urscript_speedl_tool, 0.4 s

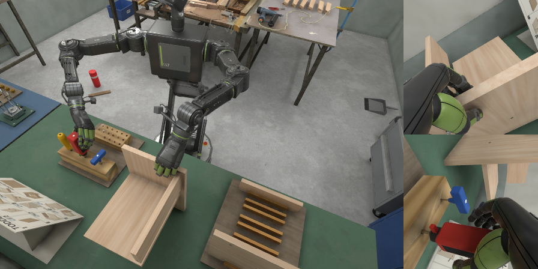R -480 794 589, -35 71 -61, 87 1 -49, 67, tips 15 6 125, 21 88 125, 4 88 125, -12 89 122, -28 90 109. L -99 691 413, -18 98 2, 39 6 92, 11, tips 17 -32 124, 21 -58 124, 8 -58 124, -11 -58 121, -26 -58 109. Base. Camera 1778, 4 77 64, 100 -6 0

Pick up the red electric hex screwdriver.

speedl(in_tool([0.002, -0.002, 0.001, 0.00, 0.00, 0.00]), a=5) # right
rq_move(98) # right
set_thumb([0.000, 0.008, 0.000]) # right
set_index([0.000, -0.013, 0.000]) # right
set_middle([0.001, -0.011, 0.000]) # right
set_ring([0.000, -0.013, 0.000]) # right
set_little([0.000, -0.013, -0.001]) # right
speedl(in_tool([0.001, 0.001, 0.000, 0.00, 0.00, 0.00]), a=5) # left
rq_move(254) # left
set_thumb([0.000, 0.000, 0.000]) # left
set_index([0.000, 0.000, 0.000]) # left
set_middle([0.000, -0.010, 0.008]) # left
set_ring([0.000, 0.000, 0.000]) # left
set_little([0.000, 0.000, 0.000]) # left
set_base([0.000, 0.000, 0.000])
